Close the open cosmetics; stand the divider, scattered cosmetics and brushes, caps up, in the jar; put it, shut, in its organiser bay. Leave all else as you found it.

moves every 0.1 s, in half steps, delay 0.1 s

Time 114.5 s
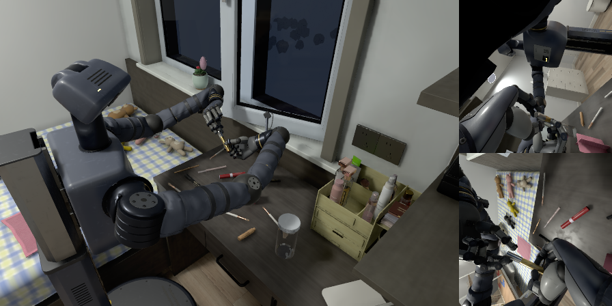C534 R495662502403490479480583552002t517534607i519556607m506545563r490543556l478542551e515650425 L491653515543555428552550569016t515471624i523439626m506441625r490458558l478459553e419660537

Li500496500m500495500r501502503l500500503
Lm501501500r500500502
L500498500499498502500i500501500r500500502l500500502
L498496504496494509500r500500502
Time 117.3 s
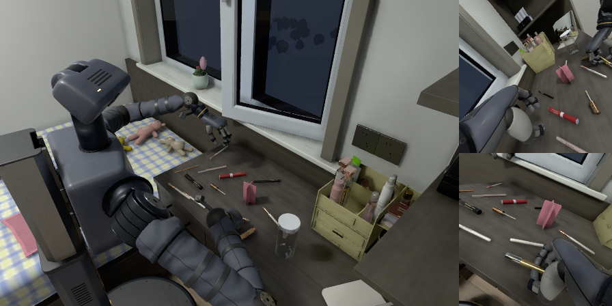C534 R498717448478595522567499574002t517534607i519556607m506545563r490543556l478542551e518666343 L492679533523597489413526541030t515476624i523431626m507431625r490460566l479461560e383654546

hold
hold
Lt500505501i500493501m499506497
Lt499517502i497480502m498518483
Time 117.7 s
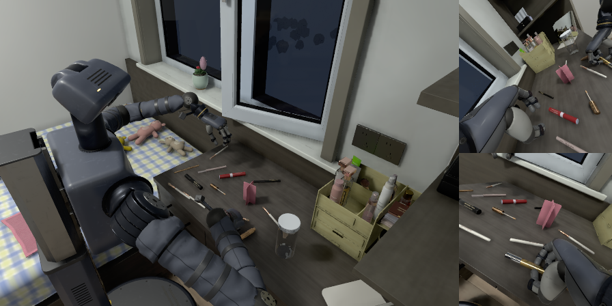C534 R498718448478595522568499574002t517534607i519556607m506545563r490543556l478542551e519666343 L492679533523597489413526541030t515476624i523430626m507431625r490460566l479461560e383654546

Lt500528501i496470500m499525464
Lt500529498i494473497m501518460
Lt500519496i494484496m501506473
Lm501501488
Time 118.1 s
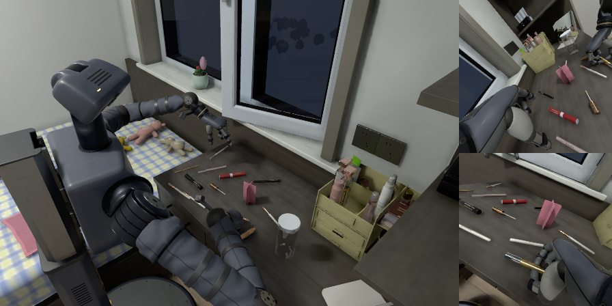C534 R498718448478595522568499574002t517534607i519556607m506545563r490543556l478542551e518666343 L492679533523597489413526541064t515507625i518398625m506457584r490460566l479461560e383654546

Lm500500495
Lm500500496
Lm500499497
hold
hold
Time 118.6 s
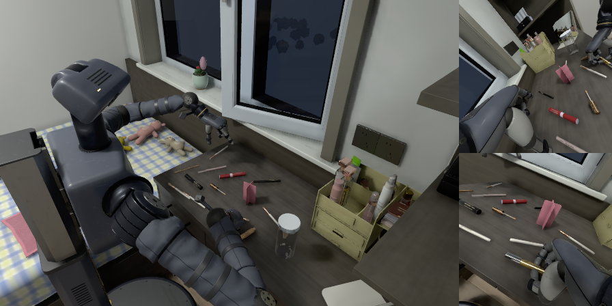C534 R498718448478595522567499574002t517534607i519556607m506545563r490543556l478542551e519666343 L492679533523597489413526541071t514512623i515394624m506456575r490460566l479461560e383654546

Rt501504498i501497499
Rt501500500i500499500
Rt500498500i500501500
Rt500497500i500502499
Rt500496500i500503499
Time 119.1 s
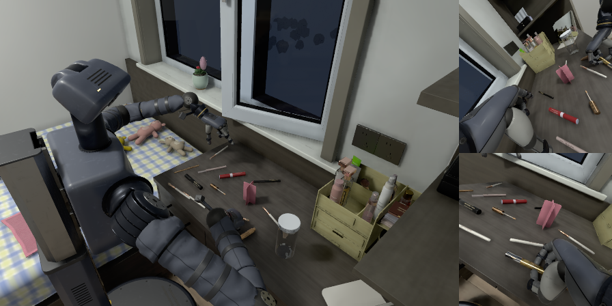C534 R498718448478595522567499574003t518533607i518557608m506545563r490543556l478542551e519666343 L492679533523597489413526541071t514512623i515394624m506456575r490460566l479461560e383654546

Rt499493500i499509500m500499503r500499502l500499501
Ri498510500m500500506r500497503l501498505
Ri499507500m500500506r500499505l500499503
Rm500500506r500499504l501498505
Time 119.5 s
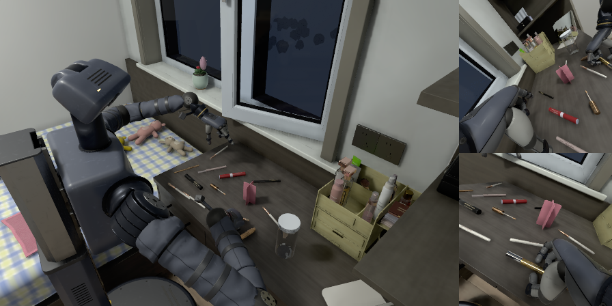C534 R498718448478595522567499574014t517526607i518566608m506544566r490542558l478541553e519666343 L492679533523597489413526541071t514512623i515394624m506456575r490460566l479461560e383654546

Rm500499505l500500503
R502488501500498500500i500501500m500500504r500500502 L500502496501494503500t501485502i500508502
R503466499r500500502l500500502 L498506486501484503500t501483499i500512502
R511450496497484497500r500500502 L495510478502476505500t500484495i500512501
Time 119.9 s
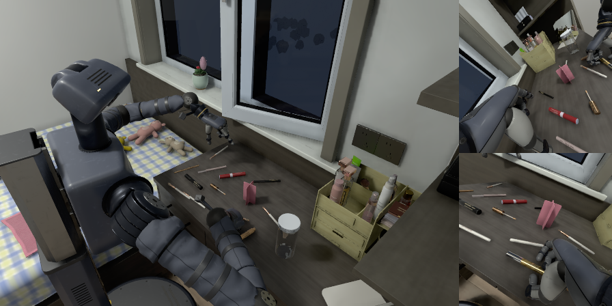C534 R498717449477595521567499574016t517525607i517569607m506543573r490541562l478540557e519666343 L492679532523597490412525540067t515508623i515396624m506456575r490460566l479461560e383654546

R520446494495458491500m500500501r500500502 L492514470501468507500t500488487i500511494
R529452494493444490500r500500502l501500501 L493514466501462507500t501489485i500511489
R533462491494440489500r500500502 L494516464501460507500t501488488i501512483
R530470492496442489500l501499501 L493520462500458509500t501488494i501510488
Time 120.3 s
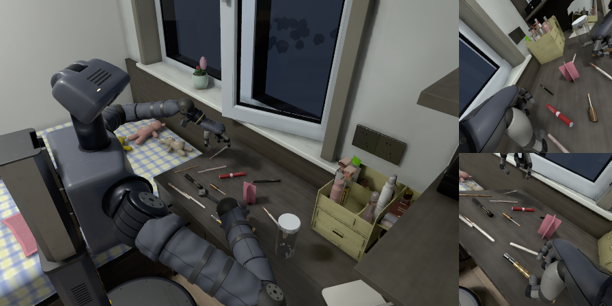C534 R502706447478597512546499589017t517524607i517569607m506544574r490541564l478540559e523655341 L490682527520598496404520518037t516487612i515415620m506456575r490460566l479461560e380653546

R528476491497444488500 L492522459500454511500t500493498i501510494
R526482490499444488500 L491524456500450511500i501508499
R528486491499442488500 L493528453500444511500
R529488489501440487500 L492534450497440512500
